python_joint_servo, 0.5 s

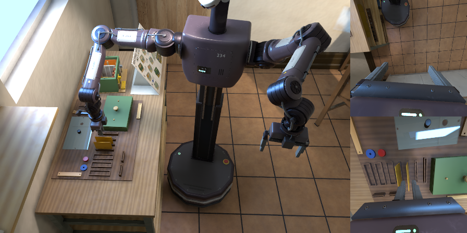R joints 69 92 -100 94 -59 -1 -9, 328 -536 1001, 0 0 -100, -98 -18 0, 17. L joints 145 23 -146 73 -84 54 117, 544 285 1405, 0 0 -100, 0 100 0, 110. Torso joints 938. Base. Camera 1158 49 2266, -62 -13 -77, -21 98 -1
right.servo_j([1.203, 1.603, -1.739, 1.637, -1.030, -0.026, -0.150])
right.gripper.move(0.017)
left.servo_j([2.535, 0.403, -2.541, 1.277, -1.471, 0.938, 2.046])
left.gripper.move(0.110)
torso.move(0.938)
base.move(0.000, 0.000, 0.000)

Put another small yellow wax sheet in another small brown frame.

right.servo_j([1.166, 1.570, -1.764, 1.607, -0.968, -0.023, -0.152])
left.servo_j([2.533, 0.401, -2.542, 1.274, -1.471, 0.939, 2.045])
